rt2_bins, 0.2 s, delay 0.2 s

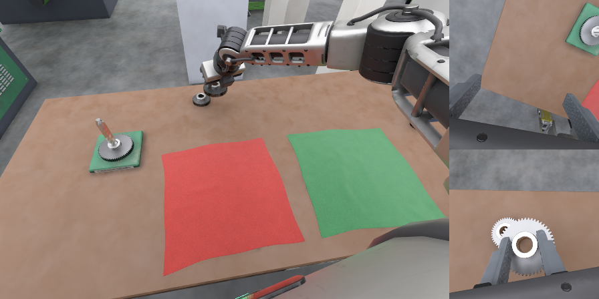R 664 -183 940, 59 6 -80, 11 -99 0, 34. L 438 351 1151, 0 0 -100, 0 -100 0, 110. Base. Head -19 52. Camera 112 -25 1332, 58 -20 -79, -32 -95 0

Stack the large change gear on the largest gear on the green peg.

0 114 172 142 127 127 143 254 128 128 128 128 128 128 0 128 128 128 128 128
